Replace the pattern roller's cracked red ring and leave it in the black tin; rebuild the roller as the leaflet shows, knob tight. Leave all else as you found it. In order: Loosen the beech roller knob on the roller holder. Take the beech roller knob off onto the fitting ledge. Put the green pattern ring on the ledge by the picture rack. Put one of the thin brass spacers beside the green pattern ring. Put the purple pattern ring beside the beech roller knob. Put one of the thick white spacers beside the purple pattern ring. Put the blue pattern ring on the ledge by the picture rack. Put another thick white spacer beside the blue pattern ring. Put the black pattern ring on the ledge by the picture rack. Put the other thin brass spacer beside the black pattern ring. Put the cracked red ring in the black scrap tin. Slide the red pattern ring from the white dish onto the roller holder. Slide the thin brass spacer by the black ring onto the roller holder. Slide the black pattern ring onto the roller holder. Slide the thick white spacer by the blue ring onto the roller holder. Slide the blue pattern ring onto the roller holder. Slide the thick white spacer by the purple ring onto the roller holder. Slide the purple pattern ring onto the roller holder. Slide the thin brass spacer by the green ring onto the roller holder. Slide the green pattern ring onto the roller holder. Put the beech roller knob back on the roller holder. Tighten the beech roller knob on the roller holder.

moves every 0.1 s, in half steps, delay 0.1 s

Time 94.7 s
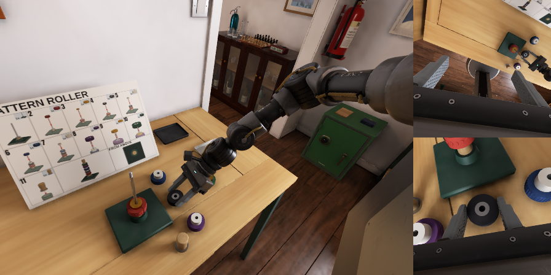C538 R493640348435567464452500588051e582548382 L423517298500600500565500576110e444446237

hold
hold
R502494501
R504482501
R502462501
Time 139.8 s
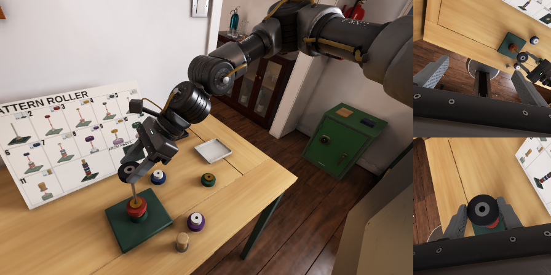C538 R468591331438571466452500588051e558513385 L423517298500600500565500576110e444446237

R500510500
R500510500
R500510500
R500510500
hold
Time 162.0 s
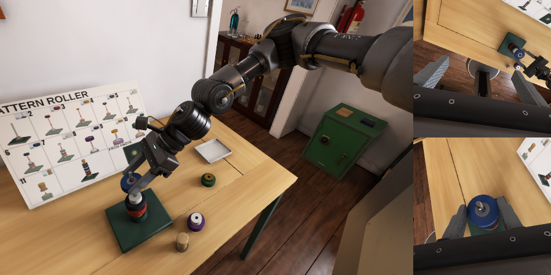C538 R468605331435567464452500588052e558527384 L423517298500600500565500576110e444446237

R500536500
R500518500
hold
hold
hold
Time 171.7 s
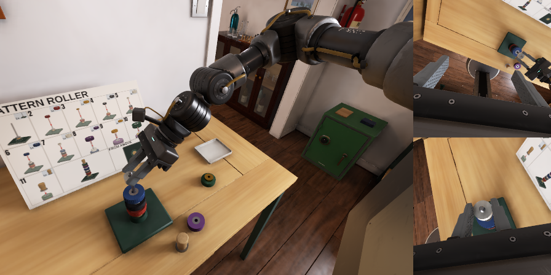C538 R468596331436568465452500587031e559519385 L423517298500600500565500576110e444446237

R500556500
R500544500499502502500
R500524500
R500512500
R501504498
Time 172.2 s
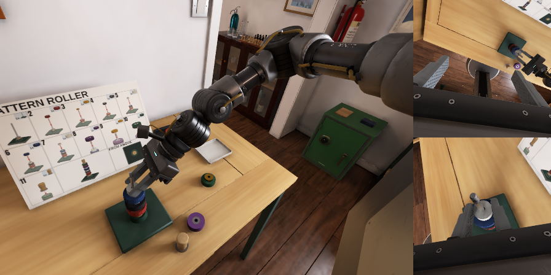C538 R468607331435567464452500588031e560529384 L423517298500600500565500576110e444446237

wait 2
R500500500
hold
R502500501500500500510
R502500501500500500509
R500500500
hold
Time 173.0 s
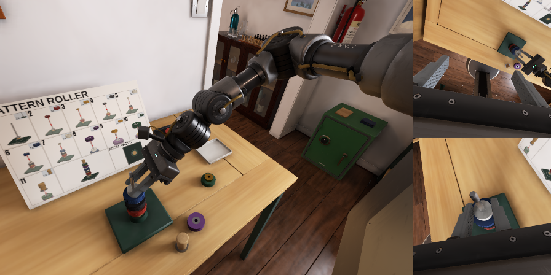C538 R468607331435567464452500588038e560529384 L423517298500600500565500576110e444446237

hold
hold
R506498502500500500529
R516494508
R534488518
R554484527e551476517
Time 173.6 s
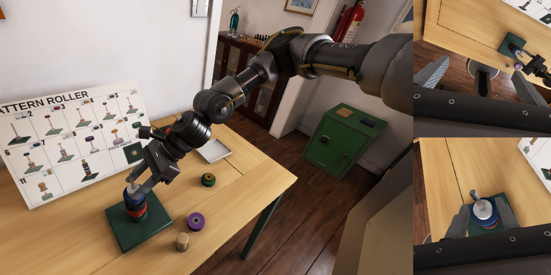C538 R469607331435567464452500588053e561529384 L423517298500600500565500576110e444446237

R569494526e564482517
R577514516
R582540500
R586558489
R590566484
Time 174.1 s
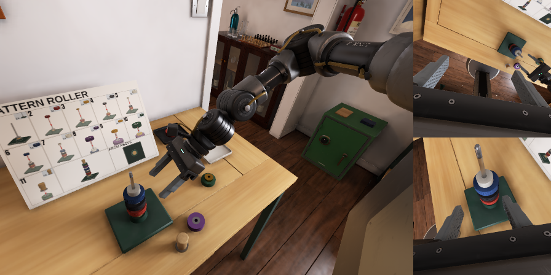C538 R485608335435567464452500588069e576528387 L423517298500600500565500576110e444446237

R591568482
R589566481
R582560483
R565550488
R545534492e537526489
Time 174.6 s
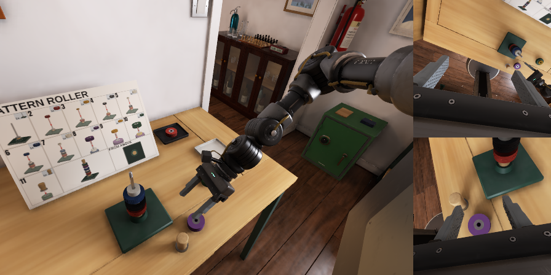C538 R507625331435567464452500588069e592539385 L423517298500600500565500576110e444446237

R523518495e526518492
R510508497
hold
hold
R500500500
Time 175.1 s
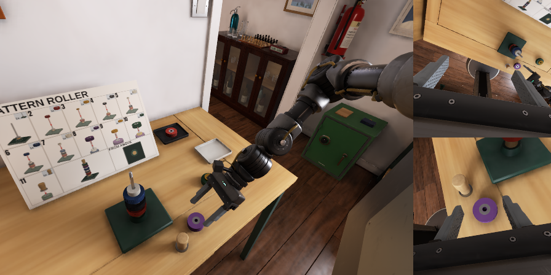C538 R513630330435567464452500588069e598542383 L423517298500600500565500576110e444446237

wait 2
R496512499
R491526495
R488542492
R487548494
R493538496
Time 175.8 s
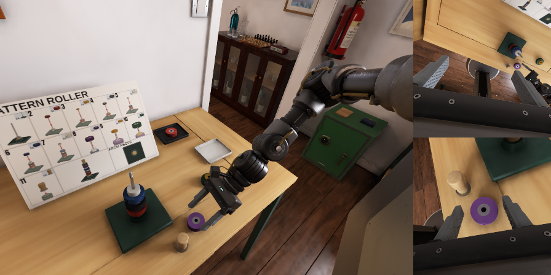C538 R511637329435567464452500588069e594548382 L423517298500600500565500576110e444446237

R496522499500500500460
R498510499502500501460
R500504500502500501460
R501502498500500500460
R500502500500500500490
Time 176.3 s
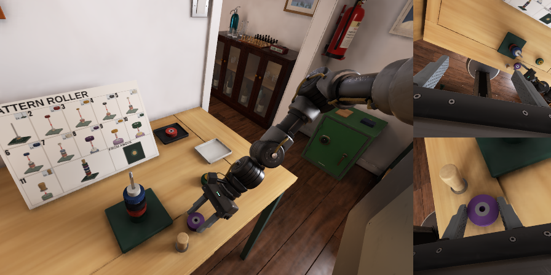C538 R511640329435567464452500588051e593550381 L423517298500600500565500576110e444446237

R500502500501500498490
R500502500501500498490
R500502500500500500500
hold
hold
R500490500
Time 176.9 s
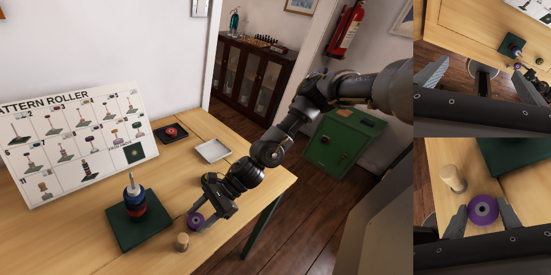C538 R511640329435567464452500588051e593550381 L423517298500600500565500576110e444446237

R500476500
R496448501
R490426503
R474410508e497442522
R460406512e482438521
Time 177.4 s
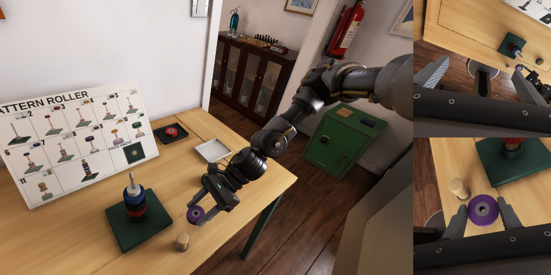C538 R509626329434567465452500588051e595542384 L423517298500600500565500576110e444446237

R446406516
R441404518
R441406518
R441406518
R441404518
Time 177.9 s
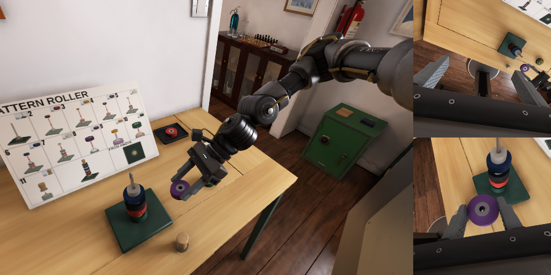C538 R496606333435567464452500588051e589530387 L423518298500600500565500576110e444446237

R443406519e461432508
R448414516
R453424514
R465444511
R478464507
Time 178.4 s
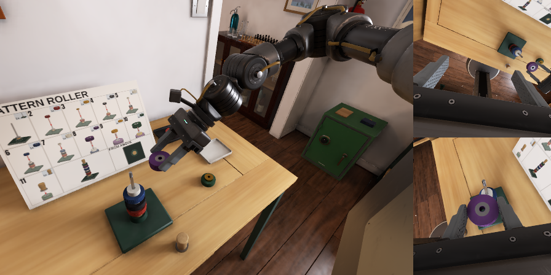C538 R483584338435567464452500588051e581515389 L423517298500600500565500576110e444446237

R490484503
R497494501
hold
hold
hold
R490500492501500498500
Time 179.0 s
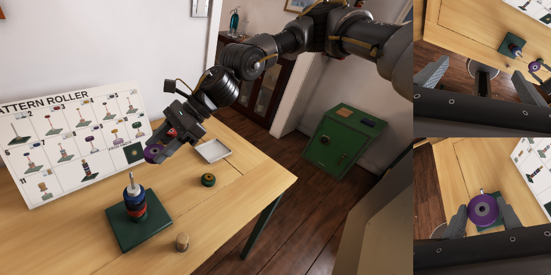C538 R481581338435567464452500588051e579512389 L423517298500600500565500576110e444446237

R475500485501500496500
R452500473504500495500
R438502466504500495500
R442510466504500495500
R456520474503500497500e439502486
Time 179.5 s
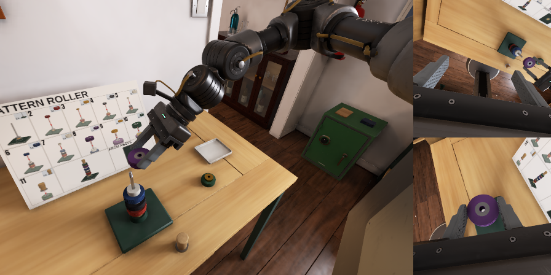C538 R472582333437570465452500588051e568511388 L423517298500600500565500576110e444446237

R479528487
R493528496
R502518501500500500500
R502508501
hold
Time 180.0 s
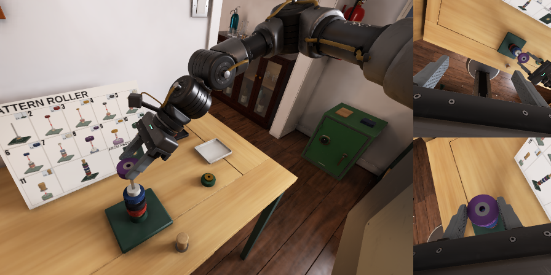C538 R468587331438571466452500588051e560514386 L423517298500600500565500576110e445446237

hold
hold
R502502501
R502506501
R502508501
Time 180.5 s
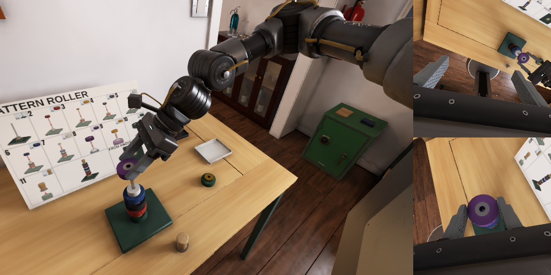C538 R468588331438571466452500588051e560514386 L423517298500600500565500576110e445446237

R501508498
R499510497
R498510499
R498510499
R498510499
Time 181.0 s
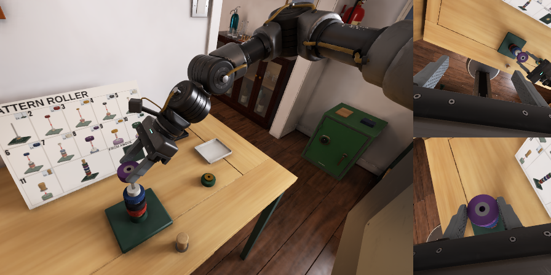C538 R468590331438571466452500588051e559516385 L423517298500600500565500576110e445446237

R498512499
R498510499
R498510499
R498508499
R499508497
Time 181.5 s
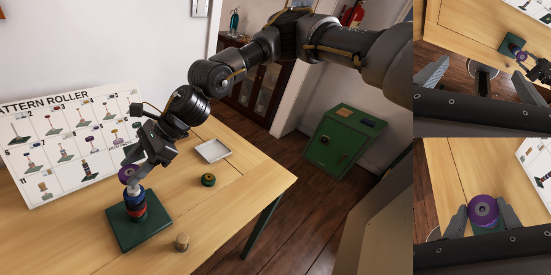C538 R468593331438571466452500588051e559518385 L423517298500600500565500576110e445446237

hold
hold
hold
R498506499497500501500
R500516500496500505500
R500532500496500507500
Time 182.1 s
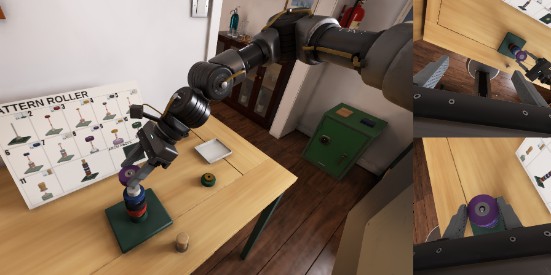C538 R468594331438571466452500588051e559519385 L423517298500600500565500576110e445446237

R502540501497500508500
R502538501
R500530500
R500518500
R501508498
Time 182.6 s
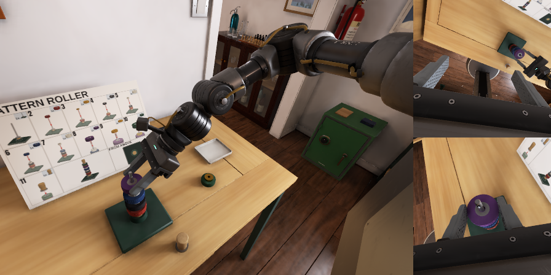C538 R468602331435567464452500588051e561527385 L423517298500600500565500576110e445446237

R500502500
hold
R500500500
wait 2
R501500498500500500510
R500500500500500500509
hold
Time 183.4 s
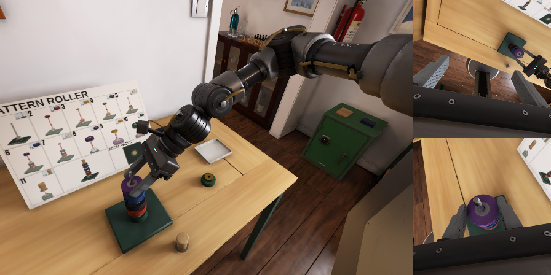C538 R468603331435567465452500588051e561528384 L423517298500600500565500576110e445446237

hold
R508498503
R516494508
R537488521e538482513
R560484535e566480518
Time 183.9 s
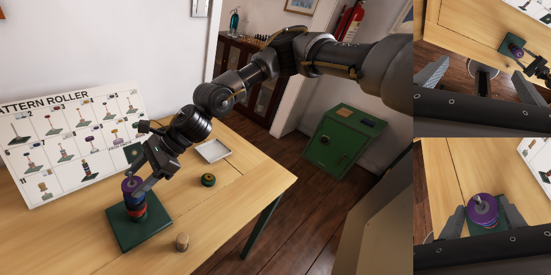C538 R469603332435567465452500588060e563528385 L423518298500600500565500576110e445446237

R578494550500500500491e588484519
R588516559e599498514
R590536564e594502509
R587548567
R585550567
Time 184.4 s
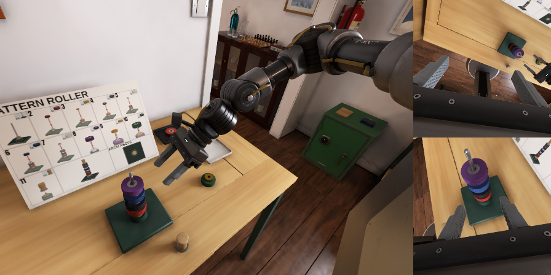C538 R488604343435567465452500588060e583525388 L423517298500600500565500576110e444446237

R585550567
R587550567
R588550566
R584550562
R577546560e543504491
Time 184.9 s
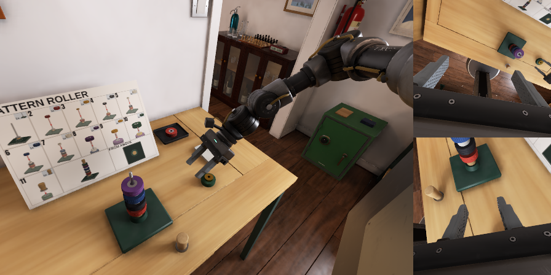C538 R509617360435567464452500588051e602528387 L423517298500600500565500576110e444446237

R564538549e530502493
R543524534e518502496
R525514519
R510506508
hold
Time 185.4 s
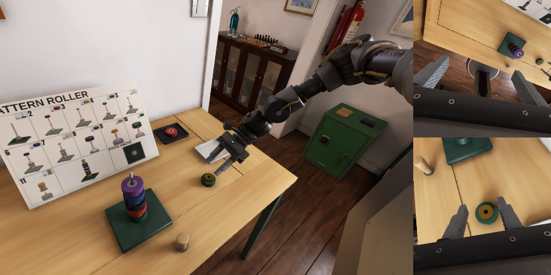C538 R524625371435567464452500588051e609529385 L423517298500600500565500576110e444446237

hold
R495512496
R491526495
R489544494
R489550494
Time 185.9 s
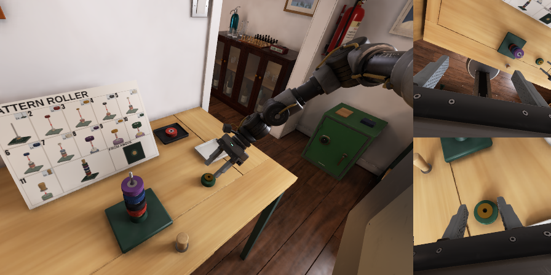C538 R522630370435567464452500588051e606532385 L423517298500600500565500576110e444446237

R491540495
R496522499499500502460
R498508499499500502460
R500504500500502500460
R501502498500502500460
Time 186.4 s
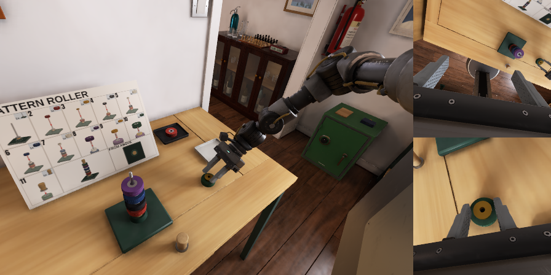C538 R521636369435567464452500588031e603536384 L423517298500600500565500576110e444446237

hold
hold
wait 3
R500490500
R501476498
R495448496
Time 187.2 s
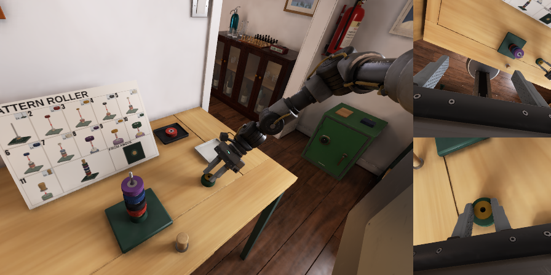C538 R521635369434567464452500588031e604536384 L423517298500600500565500576110e444446237

R489428490
R470420477
R452422461e490462509
R438426452
R431428447
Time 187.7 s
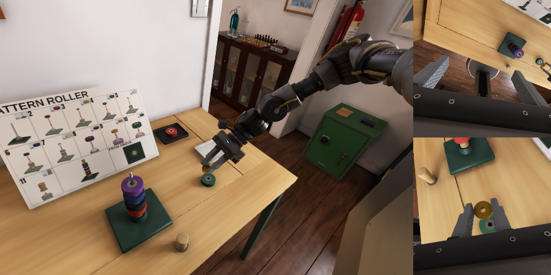C538 R515618364434567465452500588031e605526386 L423517298500600500565500576110e444446237

R430430445
R431428443500498500500
R432428445
R430428445
R430430445e432468507
